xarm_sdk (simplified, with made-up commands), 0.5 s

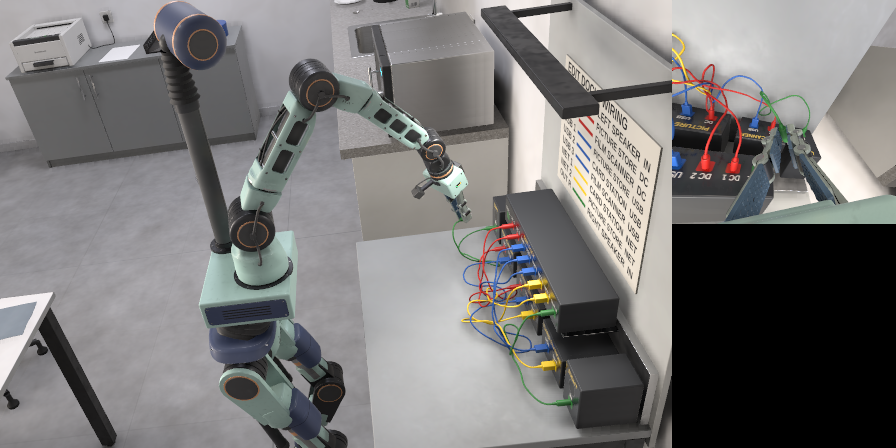R 564 200 186, 32 22 -92, -56 83 0, 12. Base. Camera 313 -1231 1160, -6 83 -55, 99 -2 -13
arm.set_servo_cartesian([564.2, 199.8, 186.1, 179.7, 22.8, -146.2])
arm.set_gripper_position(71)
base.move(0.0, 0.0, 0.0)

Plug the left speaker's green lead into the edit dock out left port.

arm.set_servo_cartesian([613.0, 187.9, 200.4, 179.8, 23.1, -178.8])
arm.set_gripper_position(38)
